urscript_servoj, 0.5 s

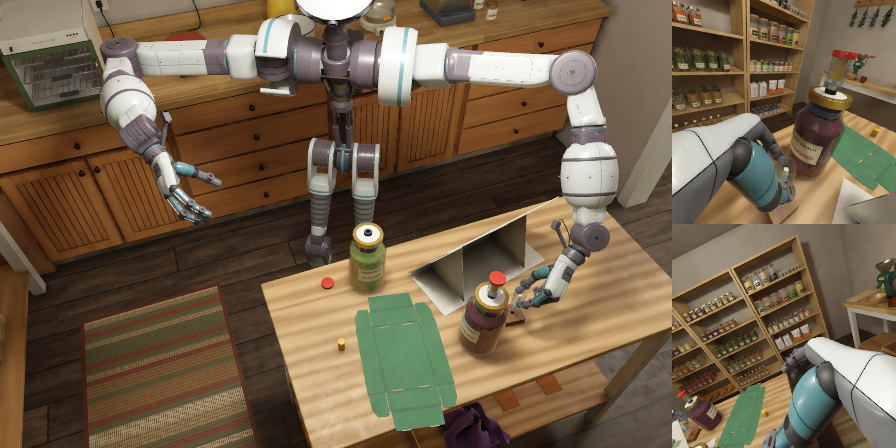R joints 101 84 -87 121 -63 33 -140, 579 -247 426, -6 82 -57, 100 7 0, 102, tips 21 -3 153, 33 119 155, 9 120 154. L joints -28 109 -15 85 26 39 110, 536 622 116, 2 -63 -77, -100 -4 1, 13, tips 21 -35 153, 24 -83 154, 9 -54 80. Torso joints 554. Base. Camera 1492 272 1417, -66 -13 -74, -17 98 -2
servoj([1.7549, 1.4658, -1.5123, 2.1036, -1.1039, 0.5844, -2.4500]) # right
rq_move(36) # right
set_thumb([0.021, -0.003, 0.153]) # right
set_index([0.033, 0.119, 0.155]) # right
set_middle([0.009, 0.120, 0.154]) # right
servoj([-0.4852, 1.9013, -0.2609, 1.4841, 0.4569, 0.6742, 1.9137]) # left
rq_move(226) # left
set_thumb([0.021, -0.035, 0.153]) # left
set_index([0.024, -0.083, 0.154]) # left
set_middle([0.009, -0.054, 0.080]) # left
set_torso([0.554])
set_base([0.000, 0.000, 0.0000])

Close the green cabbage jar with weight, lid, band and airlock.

servoj([1.7480, 1.4645, -1.5178, 2.1005, -1.1021, 0.5818, -2.4552]) # right
rq_move(34) # right
set_thumb([0.020, -0.004, 0.153]) # right
set_index([0.034, 0.120, 0.155]) # right
servoj([-0.2021, 2.0888, -0.5064, 1.6252, 0.5033, 0.7341, 1.9726]) # left
rq_move(255) # left
set_thumb([0.024, -0.057, 0.146]) # left
set_index([0.027, -0.061, 0.147]) # left
set_middle([0.009, -0.055, 0.079]) # left
set_torso([0.556])
set_base([0.000, 0.000, 0.0002])
